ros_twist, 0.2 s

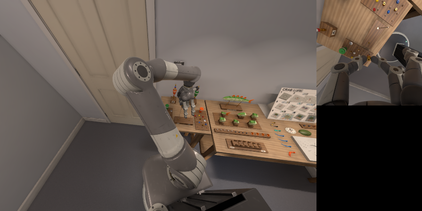R 462 -199 236, 0 0 -100, -100 -8 0, 9, tips 0 -18 175, 30 100 174, 0 14 177, -30 100 174. Camera 13 135 867, 61 -18 -77, -29 -96 0

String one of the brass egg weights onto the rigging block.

twist: {linear: {x: -0.001, y: -0.004, z: -0.008}, angular: {x: 0.00, y: 0.00, z: 0.00}}
gripper: {position: 0.000}
thumb: {thumb_x: 0.000, thumb_y: 0.000, thumb_z: 0.000}
index: {index_x: 0.000, index_y: 0.000, index_z: 0.000}
middle: {middle_x: 0.000, middle_y: 0.000, middle_z: 0.000}
ring: {ring_x: 0.000, ring_y: 0.000, ring_z: 0.000}
